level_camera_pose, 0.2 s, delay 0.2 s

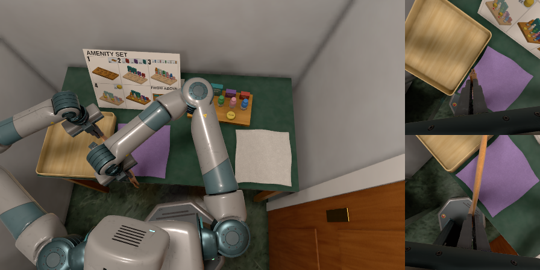R -285 965 180, 0 100 0, 79 0 62, 4. L -422 965 353, 0 100 0, 78 0 62, 4. Base. Camera 1161, 0 94 34, 100 0 0
R429741295500600500579500562004 L394741338500600500578500562004 B500500500

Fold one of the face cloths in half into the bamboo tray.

L394741338500600500578500563004 B491499623
